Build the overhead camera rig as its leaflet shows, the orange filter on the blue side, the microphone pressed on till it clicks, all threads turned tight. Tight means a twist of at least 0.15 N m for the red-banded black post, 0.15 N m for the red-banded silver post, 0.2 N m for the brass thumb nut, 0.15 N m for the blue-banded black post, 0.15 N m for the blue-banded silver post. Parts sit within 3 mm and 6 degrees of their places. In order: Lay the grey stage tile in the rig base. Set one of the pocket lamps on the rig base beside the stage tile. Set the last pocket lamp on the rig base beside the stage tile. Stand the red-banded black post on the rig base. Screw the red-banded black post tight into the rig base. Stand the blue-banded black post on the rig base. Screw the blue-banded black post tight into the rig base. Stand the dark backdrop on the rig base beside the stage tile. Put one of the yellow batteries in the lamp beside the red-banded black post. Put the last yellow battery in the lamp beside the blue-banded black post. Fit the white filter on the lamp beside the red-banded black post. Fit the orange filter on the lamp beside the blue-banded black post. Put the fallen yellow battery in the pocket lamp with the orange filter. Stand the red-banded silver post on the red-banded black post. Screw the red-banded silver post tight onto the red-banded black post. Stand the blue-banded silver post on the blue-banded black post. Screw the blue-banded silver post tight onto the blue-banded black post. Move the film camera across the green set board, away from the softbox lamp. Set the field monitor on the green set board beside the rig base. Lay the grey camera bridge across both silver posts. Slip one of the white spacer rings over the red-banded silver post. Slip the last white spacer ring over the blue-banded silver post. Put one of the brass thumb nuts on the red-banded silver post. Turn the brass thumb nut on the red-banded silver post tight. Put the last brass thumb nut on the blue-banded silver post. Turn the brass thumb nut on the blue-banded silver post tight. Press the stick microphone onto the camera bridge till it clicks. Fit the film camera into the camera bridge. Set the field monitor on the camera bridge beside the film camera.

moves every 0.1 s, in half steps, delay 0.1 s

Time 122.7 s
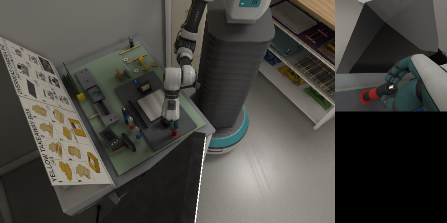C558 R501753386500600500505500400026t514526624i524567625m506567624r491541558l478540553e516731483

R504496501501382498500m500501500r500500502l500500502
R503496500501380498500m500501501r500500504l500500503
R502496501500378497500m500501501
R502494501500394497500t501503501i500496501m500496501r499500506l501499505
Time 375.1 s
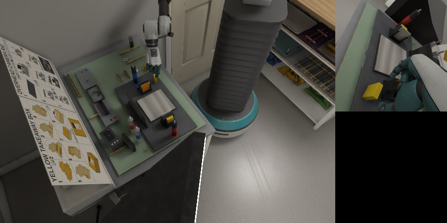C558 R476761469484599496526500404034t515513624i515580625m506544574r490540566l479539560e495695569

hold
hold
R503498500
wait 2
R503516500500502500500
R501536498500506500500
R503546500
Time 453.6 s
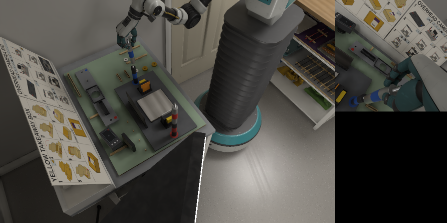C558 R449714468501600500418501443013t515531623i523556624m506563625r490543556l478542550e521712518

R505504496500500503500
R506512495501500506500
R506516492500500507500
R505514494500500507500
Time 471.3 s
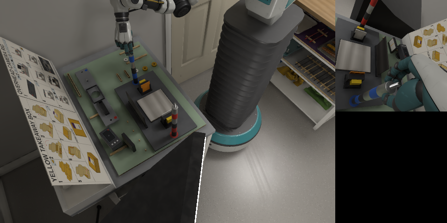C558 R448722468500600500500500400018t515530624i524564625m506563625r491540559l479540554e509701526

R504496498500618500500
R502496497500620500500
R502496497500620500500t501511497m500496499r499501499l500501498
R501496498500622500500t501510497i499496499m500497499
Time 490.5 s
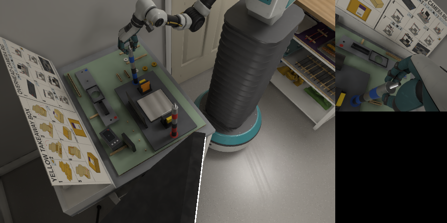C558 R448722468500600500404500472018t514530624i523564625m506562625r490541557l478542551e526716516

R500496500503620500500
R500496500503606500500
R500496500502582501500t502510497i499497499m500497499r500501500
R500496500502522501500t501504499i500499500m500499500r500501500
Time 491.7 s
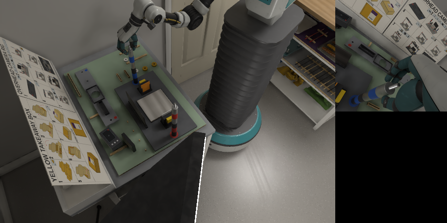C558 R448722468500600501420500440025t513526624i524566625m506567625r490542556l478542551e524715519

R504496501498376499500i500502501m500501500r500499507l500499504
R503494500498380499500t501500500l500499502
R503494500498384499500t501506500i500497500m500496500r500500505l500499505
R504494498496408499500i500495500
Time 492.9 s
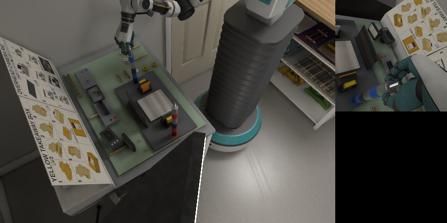C558 R448723468500600500460500408018t514531624i524564625m506563624r490540561l479540556e514708529

R502496497500622500500l500501498
R501496498500620500500t503511497r500501497l500501498
R501496498502622501500
R502496497503622500500t508511497i499494498m500499499l500501498
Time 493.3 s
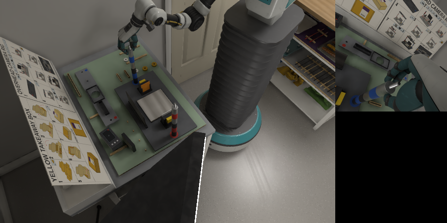C558 R448723469500600499405500468016t511531623i524564625m506561624r490541558l479541553e525716517

R504496495503620500500m500499500r499501498
R503496492503610500500t510510498l500501498
R502494491502590501500t510508499i499496499
R500494490500534500500t505502500i500499500r500500501l501500500
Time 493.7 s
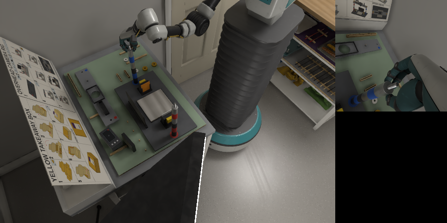C558 R448723469500600500410500545012t507534622i523562624m506559623r490542556l478542551e530710501

R500494490500472500500t502498500i500502500m500501499l500499501
R499496492500420500500t502496500i500503500m500504500
R501498496501392498500t503497500i500503500m500504500
R503498500501380498500
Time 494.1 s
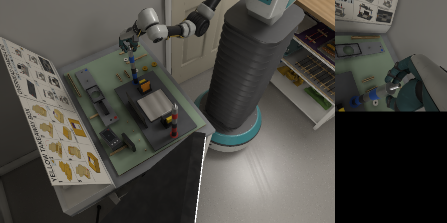C558 R448722468500600500402499522020t506529623i523564625m506562623r490542557l478541552e530711501

R503496502500378500500
R504496501500378500500
R503496500498378499500
R503496500498378499500
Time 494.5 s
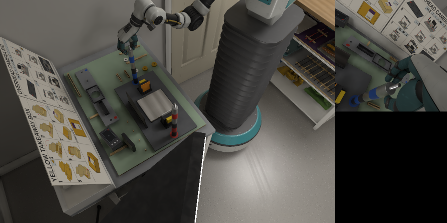C558 R448722468499600501418500443022t509528623i523566625m506564623r490542557l478541552e525716518

R504496501498378499500
R504496501498380499500m500501500r500499501l501500501
R504496501498382499500t506500502m501502502r500499507l501498506
R503494500498402499500t506502502i500497501m501499502r500499509l501498508
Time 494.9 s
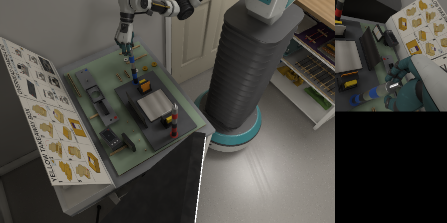C558 R448723468499600501487501401022t509528623i523566625m506564623r490541558l478541553e513707529

R504494498498434499500t504503501
R506494499498464499500i500501500m499500500l500500502
Rt501507498i500499499m499499499r500500499l500500499
Rt501511497i499496498m500497498r500500497l501500497
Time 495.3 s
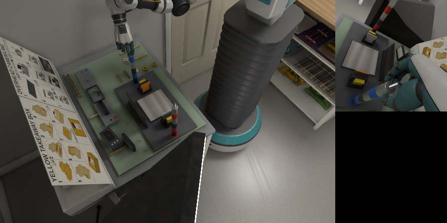C558 R448722468500600500529500404021t515529625i524565626m506564625r490540566l479539560e507697523

R504496501500500500500t501513496i499495498m500495498
Rr500500497l501501497
Rt502517495i499492498m500492498r500500497
Rt503527489i499486496m500488495r500500497l500500498
R503496500500504500500t504532486i498484495m499486494r500500497l500500498
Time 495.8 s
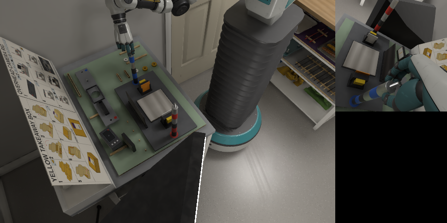C558 R448723468500600499529500404018t515531624i523565625m506563624r490540562l479540556e507696523

R503496500500518500500l500500498
R504494501502532501500t504532486m499486494r500501497l500501498
R504494501502540501500l500501498
R503496500500542500500r500501498
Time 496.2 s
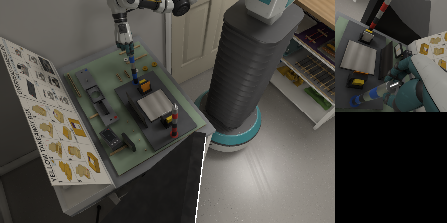C558 R448723468500600500518500402016t513532624i524563625m505562624r490540559l479540553e508699525

R503496500500542500500
R503494500500540500500t509532486m500486493r500501499l500501499
R501496498500540500500
R501496498499540502500
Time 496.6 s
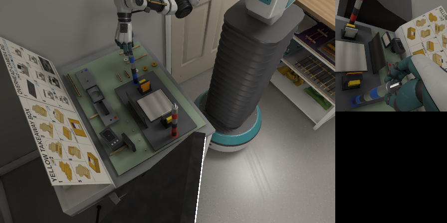C558 R448723468500600500490500400015t509532623i524562625m505562625r490541557l478541552e511705529

R501494498500542503500t512532486r499501499
R500494500502538501500
R500494500502530501500t515532486m500485493
R500494500500520500500
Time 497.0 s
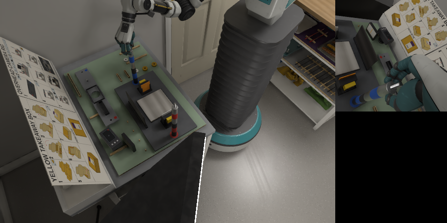C558 R448723468500600500464500407014t508532623i524561624m505562624r490542556l478542551e515709529

R500494500500516500500
R500494500500514500500
R500494500502514501500t517532485i497487495
R503496500500500500500
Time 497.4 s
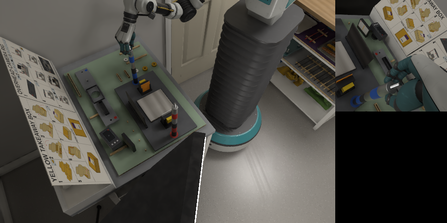C558 R448723468500600499454500411014t508532623i524561624m505562624r490542556l478542551e516711529

hold
R503496500500496500500
R503496500t517532486i496486495
hold
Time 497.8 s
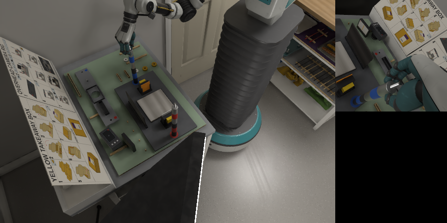C558 R448723468501600499454500411014t509533623i525562624m505562624r490542556l478542551e516711529

Rt516528488i497487495m500487494
Rt507512497i499495498m500494498
Rt500499500i501500500m500501500
Rt500497500i500503500m500503500
Rt501496500i500505500m500505500
Rt503491500i500509500m501508500r500500503l500499503
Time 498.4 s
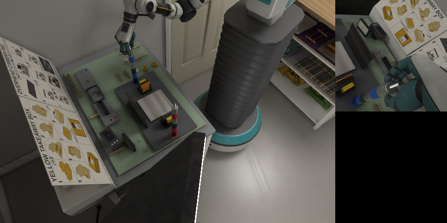C558 R448723468500600500454500411020t509529624i525564625m505564625r490542556l478542551e516711529

Rt505492501i499507501m501506501r500499504
Rt504496501i499503501r501497504l501498506
Rt503500500m501501500r500499505
Rr500499505l500500503
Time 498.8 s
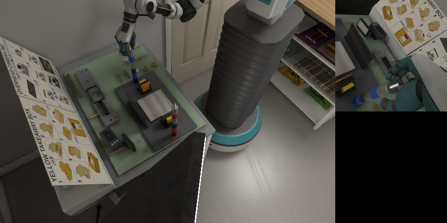C558 R448723468500600500454500411035t513522624i524572626m506571625r490540561l478540556e516711529

Rr500500504l500500502
hold
hold
R503476500r500500501l501500501
R503456500t500493501i500506500m500506501
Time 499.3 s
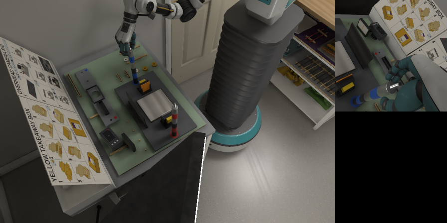C558 R448723468501600500454500411033t514523624i524571626m506571625r490540565l478539559e516711529

R503430500t500481501i500518500m500518501
R502422504500502500500t501481500i500519500m500519500
R491430518500510500500
R478452536500522500500
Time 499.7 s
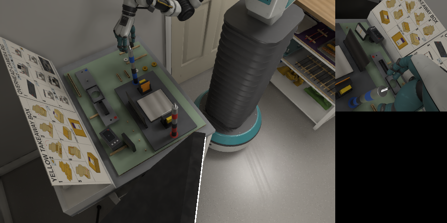C558 R448712468500600499453500411065t515507625i524587626m506587626r490540566l479539559e513707527

R470474547500528500500t500498500
R469488549500528500500
R473496543502524501500
R482498531502520501500
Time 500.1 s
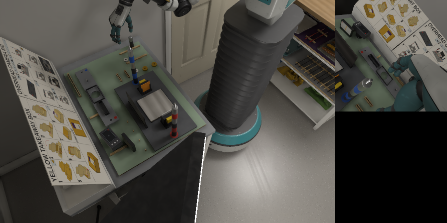C558 R442705476501600499439500420074t515502624i524591626m506591625r490540566l479539559e510703531

R491498516500512500500
hold
hold
hold
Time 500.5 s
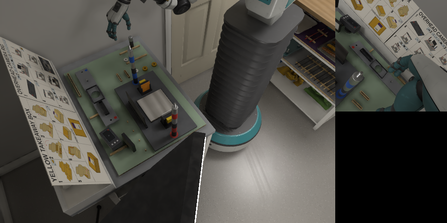C558 R439706480501600499432500427075t515502625i524591626m506591625r490540566l479539559e509703534

B501499503
B503498511
R503496500 B506495524
B509492537
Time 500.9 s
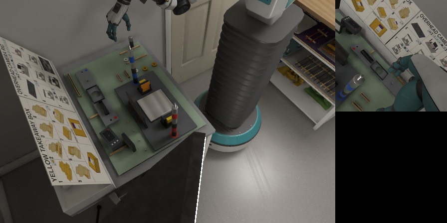C558 R439706477500600499434500425075t515502625i524591626m506591625r490540566l479539559e508703533

B513490549
B516488559
B518486567
B520485574
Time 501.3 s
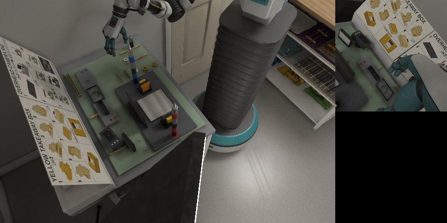C558 R439706451501600499445500416075t515502625i524591626m506591625r490540566l479539559e500703518

B521484579
B522484582
B522484581
B522484579
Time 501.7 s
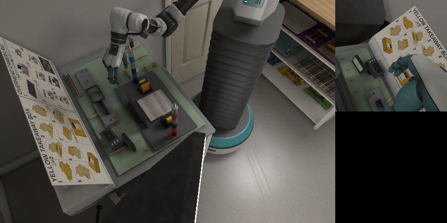C558 R447706412501600500465500406075t515502625i524591626m506591625r490540566l479539559e492703492

B520485575
B518486569
B516488560
B513490551
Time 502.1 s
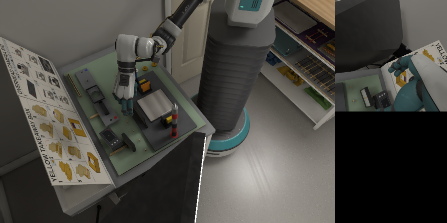C558 R462706378501600500486500401075t515502625i524591626m506591625r490540566l479539559e489703464

B510492539
B507495527
B503497513
hold
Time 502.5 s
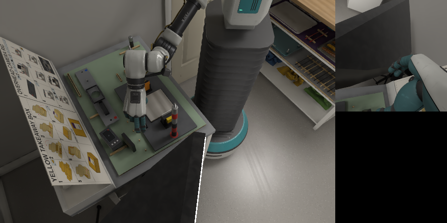C558 R472706362501600500496500400075t515502625i524591626m506591625r490540566l479539559e490703449

hold
hold
hold
hold
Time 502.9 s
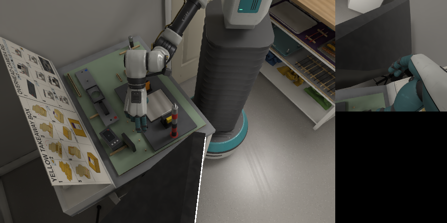C558 R472705363501600500496500400075t515502625i524591626m506591625r490540566l479539559e490703449

R488512503500508500500
R470526510500516500500
R452546517500524500500
R443556520500530500500
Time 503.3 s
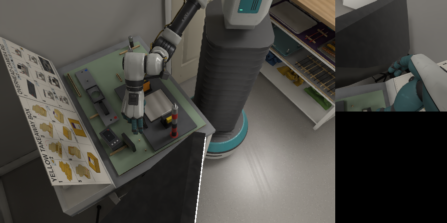C558 R468710363501600500489500401075t515502625i524591626m506591625r490540566l479539559e489704450

R435564521500534500500
R433566520499536502500
R431568519500536503500
R431568519500536503500
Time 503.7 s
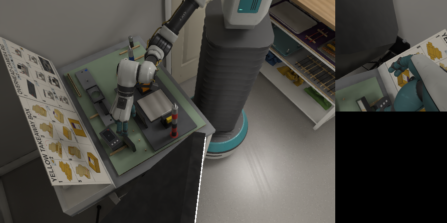C558 R454723367501600500466500406075t515502625i524591626m506591625r490540566l479539559e485707458

R430566520502536501500
R432568522500536500500
R430568520499536502500
R433570520499536502500
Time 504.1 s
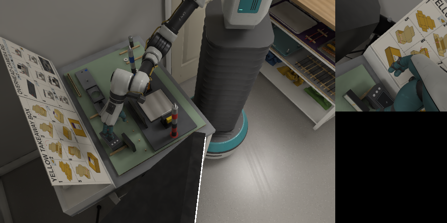C558 R440738371501600500444501417075t515502625i524591626m506591625r490540566l479539559e484709462

R442570517500532503500
R452570514500528503500
R470564510499518502500
R486552505500508500500
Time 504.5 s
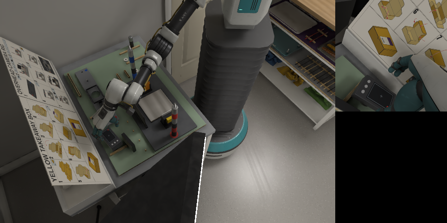C558 R428752374500600500428500431075t515502625i524591626m506591625r490540566l479539559e486710461

R498528503
R502506501
hold
hold
R505520504499502502500
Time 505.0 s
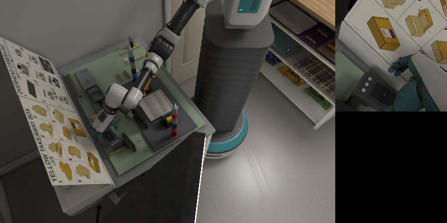C558 R427758374500600501427501432075t515502625i524591626m506591625r490540566l479539559e488710459

R506542505
R505556506
R502546504
R503528502
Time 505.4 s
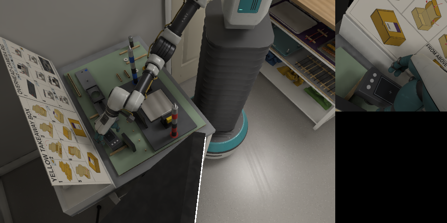C558 R427766374500600500426500433075t515502625i524591626m506591625r490540566l479539559e490711458

R505510504
hold
Rt500504500i500496500m500495500
hold
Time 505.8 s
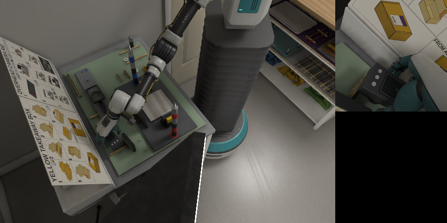C558 R427770374500600500426500433075t515502625i524591626m506591625r490540566l479539559e491712457

Rt500504500i500496500m500495500
Rt500504500i500496500m500495500
Rt500504500i500496500m500495500
Rt500504500i500496500m500495500
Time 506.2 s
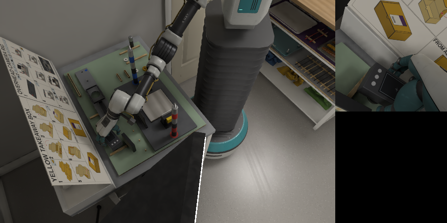C558 R427770375500600500426500433064t515507625i524586626m506585625r490540566l479539559e491711457

Rt500504500i500496500m500495500
Rt500504500i500495500m500499500
Rt500504500i500495500m500501500
Rt500504500i500500499m500501500
